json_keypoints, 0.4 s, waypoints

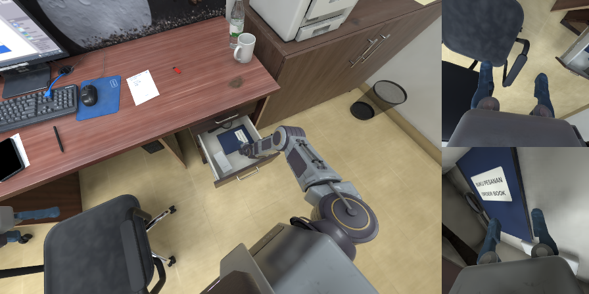R 417 -343 407, 57 -11 -82, -80 15 -58, 52. L 432 345 883, 0 0 -100, 0 -100 0, 72. Base. Camera 206 -33 1271, 31 -22 -93, -58 -81 0
{"right": {"points": [348.8, -330.4, 505.1, 445.7, -348.8, 427.7, 387.7, -338.0, 386.2]}, "left": {"points": [432.0, 345.5, 1003.4, 432.0, 299.5, 883.5, 432.0, 391.5, 883.4]}, "base": [0.0, 0.0, 0.000]}

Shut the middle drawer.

{"right": {"points": [341.6, -327.7, 517.1, 438.3, -346.0, 439.5, 380.2, -335.2, 398.1]}, "left": {"points": [431.9, 345.7, 1003.5, 431.9, 299.7, 883.5, 431.9, 391.7, 883.5]}, "base": [0.0, -0.1, 0.000]}
